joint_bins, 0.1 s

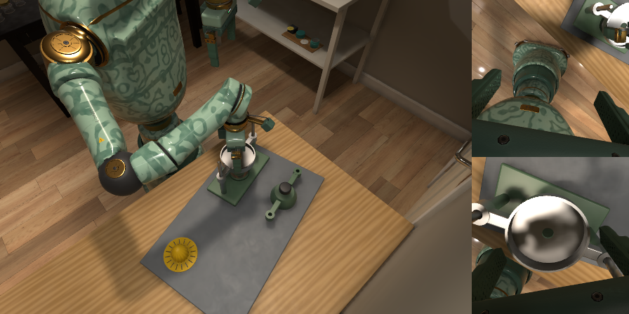R joints 72 43 -70 110 118 -123 84, 441 -193 149, -1 0 -100, 36 -93 0, 110. L joints 125 10 -93 103 152 -104 124, 348 -20 349, 0 0 -100, 0 -100 0, 110. Torso joints 371. Base. Camera 633 -632 826, -23 51 -83, 94 34 -5

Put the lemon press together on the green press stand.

132 136 130 132 137 124 130 255 128 128 128 128 128 128 128 255 128 128 128 128
